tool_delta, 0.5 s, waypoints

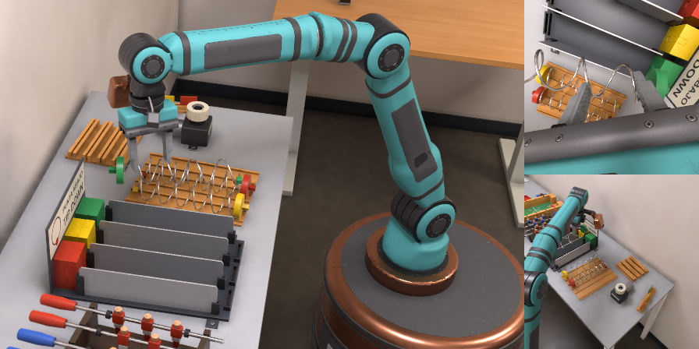R -140 1004 1436, 8 99 -10, -89 2 -46, 60. Base. Camera 2013, 5 58 81, 100 -9 0

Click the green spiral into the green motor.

R502522593494507522489 B500500500
